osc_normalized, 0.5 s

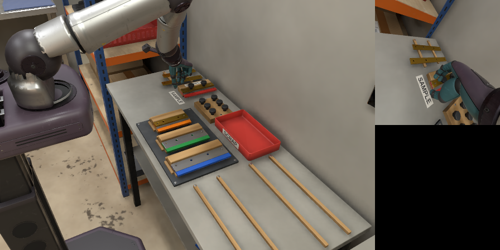R 548 276 919, 0 0 -100, 78 62 0, 31, tips 15 24 125, 24 71 126, 7 70 125, -10 40 66, -21 39 60. Base. Camera 76 -731 1552, 36 71 -61, 89 -46 0

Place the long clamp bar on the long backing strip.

[0.129, 0.185, 0.010, 0.010, -0.012, 0.376, 0.34, 0.000, 0.000, 0.000, 0.000, 0.000, 0.000, 0.000, 0.000, 0.000, 0.000, 0.000, 0.000, 0.000, 0.000, 0.000, 0.000, 0.000, 0.000]
